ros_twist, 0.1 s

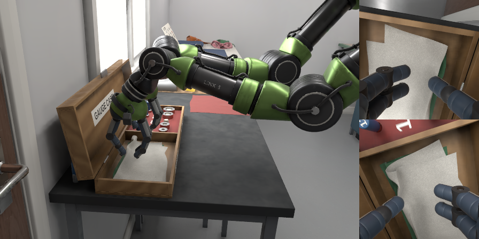R 710 -82 94, 0 0 -100, -98 20 0, 34, tips 0 -26 145, 12 25 146, -12 25 146. L 715 84 93, 0 0 -100, 100 6 0, 20, tips 0 19 145, 12 -18 147, -12 -18 147. Base. Camera 556 800 464, 5 -93 -36, -100 -6 3

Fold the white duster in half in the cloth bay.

right_twist: {linear: {x: -0.013, y: 0.004, z: 0.017}, angular: {x: 0.00, y: 0.00, z: 0.00}}
right_gripper: {position: 0.034}
right_thumb: {thumb_x: 0.000, thumb_y: 0.000, thumb_z: 0.000}
right_index: {index_x: 0.000, index_y: 0.000, index_z: 0.000}
right_middle: {middle_x: 0.000, middle_y: 0.000, middle_z: 0.000}
left_twist: {linear: {x: -0.005, y: 0.002, z: 0.024}, angular: {x: 0.00, y: 0.00, z: 0.00}}
left_gripper: {position: 0.020}
left_thumb: {thumb_x: 0.000, thumb_y: 0.000, thumb_z: 0.000}
left_index: {index_x: 0.000, index_y: 0.000, index_z: 0.000}
left_middle: {middle_x: 0.000, middle_y: 0.000, middle_z: 0.000}
cmd_vel: {linear: {x: 0.000, y: 0.000}, angular: {z: 0.00}}
